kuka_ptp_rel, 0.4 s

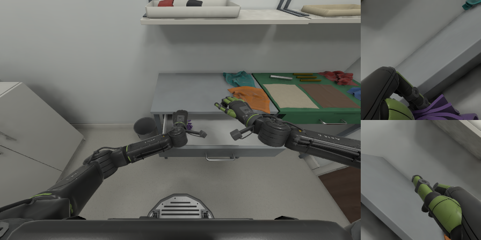R joints 73 74 -92 134 5 -46 82, 475 -210 871, 49 14 -86, 83 23 51, 0, tips 64 96 80, 23 80 105, 4 84 111, -13 79 105, -31 69 91. L joints 42 15 -71 99 -18 -74 73, 538 -20 755, 49 -3 -87, -87 6 -49, 7, tips 15 -28 126, 23 -49 125, 7 -51 126, -10 -43 56, -22 -42 51. Torso joints 317. Base. Head 0 50. Camera 99 -2 1281, 64 0 -77, 0 -100 0

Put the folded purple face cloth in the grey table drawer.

L: PTP_REL {A1 -0.21, A2 -0.26, A3 1.06, A4 1.84, A5 5.32, A6 -3.41, A7 -3.03}
L: GRIP(0.0)
